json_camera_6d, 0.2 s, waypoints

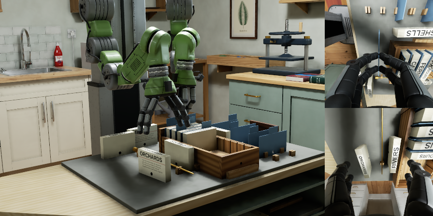R 5 55 1287, 10 99 6, 82 -12 56, 126, tips 18 -74 147, 18 74 147, -18 74 147, -18 -74 147. L 69 9 1556, -7 99 12, 57 14 -81, 0, tips 18 6 146, 18 -7 146, -18 -7 146, -18 6 147. Base. Camera 446, -3 -98 -19
{"right": {"position": [0.005, 0.055, 1.287], "rotation": [-0.561, 0.004, 0.828, 0.821, -0.121, 0.557], "gripper": 0.126, "thumb": [0.018, -0.074, 0.147], "index": [0.018, 0.074, 0.147], "middle": [-0.018, 0.074, 0.147], "ring": [-0.018, -0.074, 0.147]}, "left": {"position": [0.069, 0.009, 1.556], "rotation": [0.817, -0.011, 0.576, 0.572, 0.138, -0.809], "gripper": 0.000, "thumb": [0.018, 0.006, 0.146], "index": [0.018, -0.007, 0.146], "middle": [-0.018, -0.007, 0.146], "ring": [-0.018, 0.006, 0.147]}, "base": [0.000, 0.000, 0.000]}

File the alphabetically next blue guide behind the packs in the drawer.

{"right": {"position": [0.004, 0.055, 1.286], "rotation": [-0.561, 0.004, 0.828, 0.821, -0.122, 0.557], "gripper": 0.126, "thumb": [0.018, -0.075, 0.147], "index": [0.018, 0.074, 0.147], "middle": [-0.018, 0.073, 0.147], "ring": [-0.018, -0.074, 0.147]}, "left": {"position": [0.068, 0.010, 1.555], "rotation": [0.817, -0.012, 0.576, 0.572, 0.138, -0.809], "gripper": 0.000, "thumb": [0.018, -0.002, 0.142], "index": [0.018, 0.004, 0.141], "middle": [-0.018, 0.007, 0.140], "ring": [-0.018, -0.008, 0.140]}, "base": [0.000, -0.050, 0.001]}
